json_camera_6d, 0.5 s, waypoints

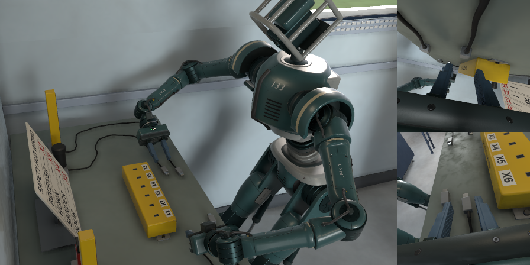R -132 89 1634, 37 83 -41, -88 19 -43, 38. L -6 286 1309, -40 0 92, -90 18 -39, 38. Base. Camera 1775, 5 -86 -50
{"right": {"position": [-0.132, 0.089, 1.634], "rotation": [0.282, -0.521, -0.806, -0.883, 0.187, -0.430], "gripper": 0.038}, "left": {"position": [-0.006, 0.286, 1.309], "rotation": [0.168, 0.983, 0.072, -0.902, 0.183, -0.390], "gripper": 0.038}, "base": [0.000, 0.000, 0.000]}

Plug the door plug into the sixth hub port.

{"right": {"position": [-0.130, 0.089, 1.633], "rotation": [0.283, -0.520, -0.806, -0.883, 0.187, -0.431], "gripper": 0.038}, "left": {"position": [-0.013, 0.305, 1.339], "rotation": [0.171, 0.983, 0.074, -0.901, 0.186, -0.392], "gripper": 0.030}, "base": [0.000, 0.000, 0.000]}
